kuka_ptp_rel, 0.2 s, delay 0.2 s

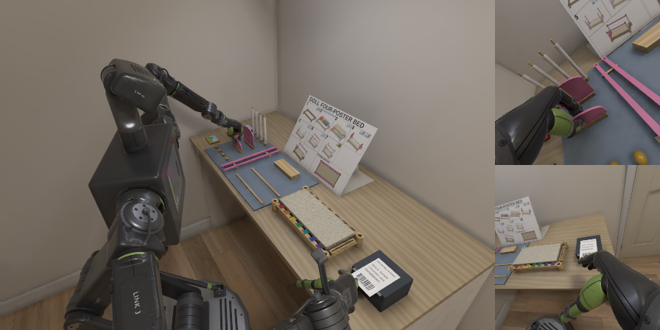R joints 54 78 -55 99 -57 55 -165, 447 -286 181, -25 71 -66, 97 18 -18, 96, tips 15 -12 123, 21 106 124, 4 106 125, -13 107 122, -28 104 102. L joints 32 114 -78 102 67 -6 44, 295 626 62, 5 2 -100, -92 -38 -6, 0, tips 15 -38 124, 24 -52 125, 7 -53 125, -10 -40 63, -21 -39 57. Torso joints 350. Base. Camera 271 -718 839, 4 82 -57, 99 -10 -7

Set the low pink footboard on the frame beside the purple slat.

L: PTP_REL {A1 -1.52, A2 0.54, A3 1.14, A4 0.17, A5 1.08, A6 0.44, A7 -0.42}
L: SET_ring({ring_x 0.1, ring_y 0.1, ring_z -1.3})
L: SET_little({little_x -0.3, little_y 0.0, little_z -1.1})
